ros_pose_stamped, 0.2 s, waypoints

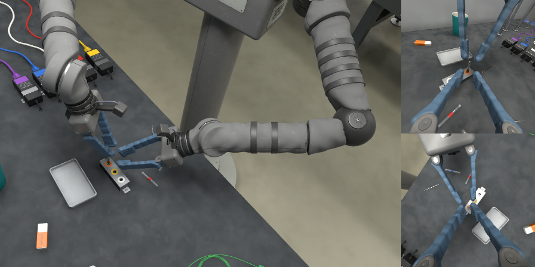R 591 25 900, -18 29 -94, 87 50 -1, 13. L 568 57 856, 49 -71 -51, -82 -57 1, 24. Camera 1015 421 1732, -58 -23 -78, -55 82 17
right_pose: {position: {x: 0.5912, y: 0.0249, z: 0.8996}, orientation: {x: -0.494, y: -0.852, z: -0.084, w: 0.152}}
right_gripper: {position: 0.0126}
left_pose: {position: {x: 0.5683, y: 0.0569, z: 0.8564}, orientation: {x: 0.770, y: -0.401, z: 0.438, w: 0.232}}
left_gripper: {position: 0.0241}

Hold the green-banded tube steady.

right_pose: {position: {x: 0.5920, y: 0.0248, z: 0.8997}, orientation: {x: -0.494, y: -0.852, z: -0.086, w: 0.151}}
left_pose: {position: {x: 0.5698, y: 0.0556, z: 0.8549}, orientation: {x: 0.768, y: -0.399, z: 0.444, w: 0.231}}
